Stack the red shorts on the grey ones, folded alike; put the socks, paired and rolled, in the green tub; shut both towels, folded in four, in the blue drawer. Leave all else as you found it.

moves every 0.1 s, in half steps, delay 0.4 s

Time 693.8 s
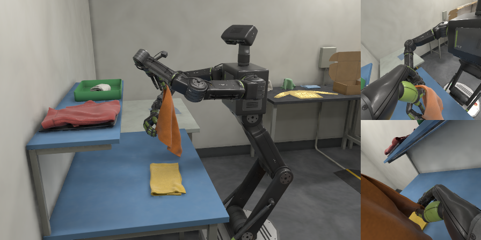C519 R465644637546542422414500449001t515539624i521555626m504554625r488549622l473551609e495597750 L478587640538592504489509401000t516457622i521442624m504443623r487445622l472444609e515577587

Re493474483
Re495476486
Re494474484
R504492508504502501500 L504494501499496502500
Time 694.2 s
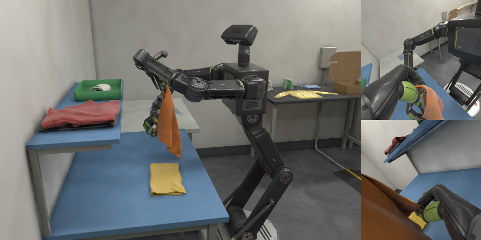C519 R465644637546542422414500449001t515539624i521555626m504554625r488549622l473551609e495594749 L478587640538592504489509401000t516457622i521442624m504443623r487445622l472444609e515577587

R503480527511504505500 L509484501498486503500
R503472544516506509500 L512478501498476503500
R507470549519506508500 L512476501496472505500
R508470547519506508500 L512480501496472505500
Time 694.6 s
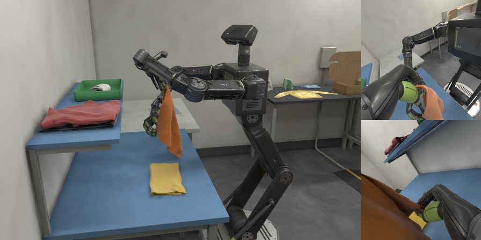C519 R465644637546542422414500449001t515539624i521555626m504554625r488549622l473551609e493589747 L478587640538592504489509401000t516457622i521442624m504443623r487445622l472444609e515577587

R506470546519506508500 L510486500498472503500
R504472545519506508500 L508492499496472502500
R504472545517506507500 L508494496495472504500
R507472545517504507500 L511496495496472505500
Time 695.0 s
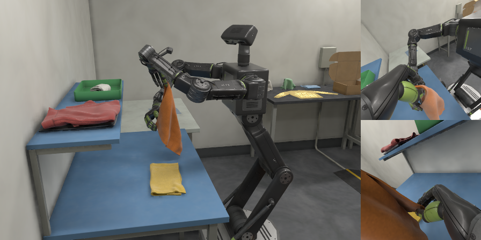C519 R465640645540552425412501453001t515539624i521555626m504554625r488549622l473551609e496580754 L479584641535593507504506400000t516457622i521442624m504443623r487445622l472444609e518577581

R510472544517504507500 L512496494496472505500
R511474543515504506500 L512496494498474503500
R511474543515504506500 L512496494498474503500
R508474540514504508500 L509498494496474505500e524492473
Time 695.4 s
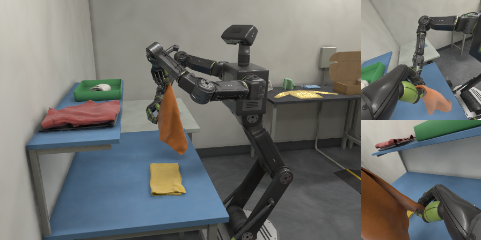C519 R465634657532566432409501458001t515539624i521555626m504554625r488549622l473551609e500567760 L481582640530595512527503404000t515457622i521442624m504443624r487445622l472444609e522576575

R509478536513504507500 L508500496496476505500
R508480533511504505500e524464505 L508504496496478502500
R508478533514504505500e524476515 L510508497496478502500
R510476537515504506500e527482524 L507512497496476505500
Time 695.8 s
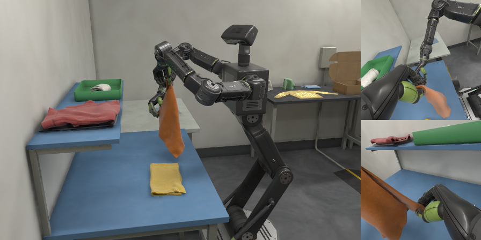C519 R467629667526575439408501462001t515539624i521555626m504554625r488549622l473551609e506554763 L482582639524596515546502411000t515457622i521442624m504443624r487445622l472444609e527576568

R514476539515504506500e530484527 L508516499496474505500
R515476538515504506500e530488527 L510518497496472505500
R516478536514504505500e528496530 L508520499496472505500
R515476533513504507500e527502532 L507518500498472503500
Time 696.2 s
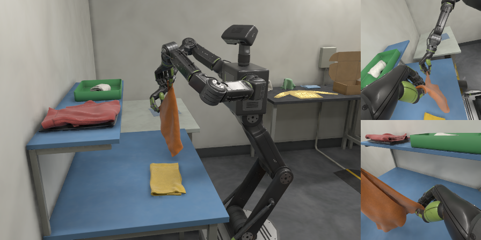C519 R467625674521581444406500465001t515539624i521555626m504554625r488549622l473551609e512547766 L483583638520597516559501419000t515457622i521442624m504443624r487445622l472444609e531575563

R511478533514504508500e523508529 L508520503496472502500
R512480531515504506500e520512527 L508522503495472504500
R515480531515504506500e518514526 L506524505496472505500
R513480529514504505500e518514526 L507524507496472505500
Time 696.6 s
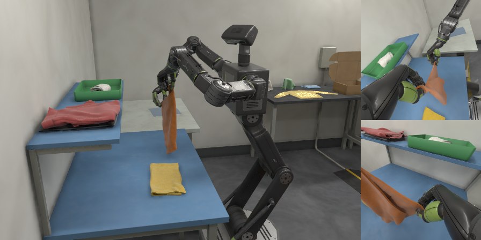C519 R470620684514588454405499469001t515539624i521555626m504554625r488549622l473551609e519545774 L485588638512598517576502435000t515457622i521442624m504442624r487445622l472444609e536575559

R515482528513504507500e516514522 L507526507495474504500
R514484525514504508500e512516521 L507526507495474504500
R514486525515506506500e509516519 L507524510496472505500
R514488525514506505500e508516516 L507524510496472505500
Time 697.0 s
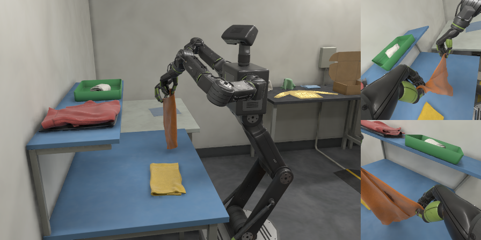C519 R472616691508593464404497472001t515539625i521555626m504554625r488549622l473551609e525547781 L485594639506599516588502453000t514457622i521442624m504442624r487445622l472444609e538575557

R512488524513504507500e508514513 L509524509495472504500
R514488522513504507500e509508509 L507524510495472504500
R514490522514504505500e507504507 L508524513495472504500
R515490521515504506500e505504506 L508524513495472504500
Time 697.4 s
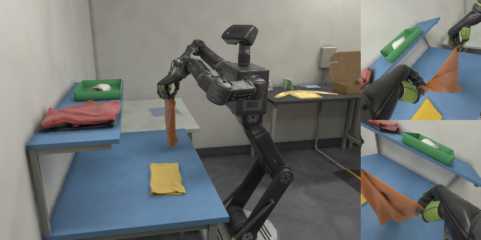C519 R474613698502596473403496475001t515539625i521556626m504554625r488549622l473551609e528551785 L486600641500599513596504472000t514457622i521443624m504442624r487445622l472444609e537574558

R513492519514504508500e504504505 L508522513496472505500
R513494519514504505500e502504504 L507524515498474503500
R511494513509504504500e500502500 L506518512498480503500
R506496505
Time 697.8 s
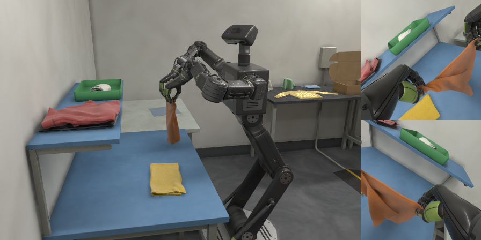C519 R477611703497598483403493478001t516539625i521556626m504554625r488549622l473551609e530553788 L487605644494599509600506493000t514457622i521443624m504442624r487445622l472444609e533572562

hold
hold
hold
hold
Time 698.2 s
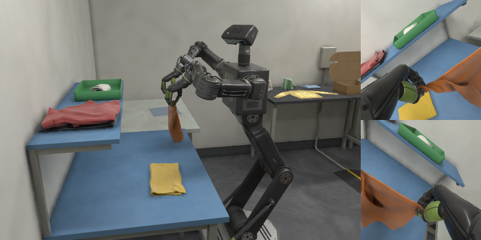C519 R479610707493599491402491480001t516539625i521556626m504554625r488549622l473551609e531554789 L488610647490599506599509509000t514457622i521443624m504442624r487445622l472444609e527572569

hold
hold
R503498500
hold
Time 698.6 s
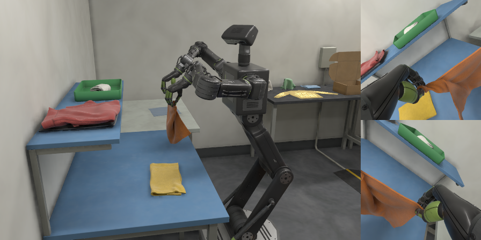C519 R479610707493599491402491480001t516539625i521556626m504554625r488549622l473551609e531554789 L488610646490599506599509510000t514457622i521443624m504442624r487445622l472444609e526572569

hold
hold
hold
hold
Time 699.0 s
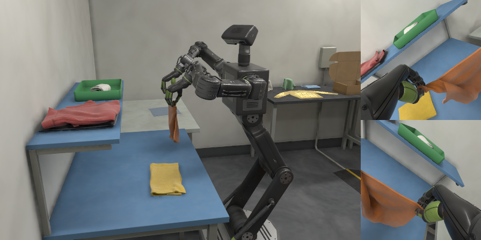C519 R479610707493599491402491480001t516539625i521556626m504554625r488549622l473551609e531554789 L488610647490599506599509510000t514457622i521443624m504442624r487445622l472444609e526572569

hold
hold
hold
hold
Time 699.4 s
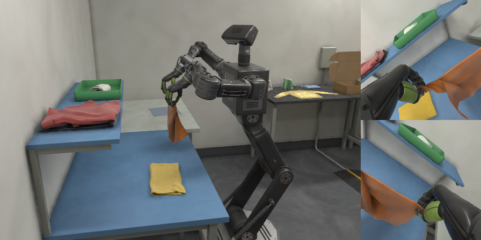C519 R479610707493599491402491480001t516539625i521556626m504554625r488549622l473551609e531554789 L488610647490599506599509510000t514457622i521443624m504442624r487445622l472444609e526572569

hold
hold
hold
hold
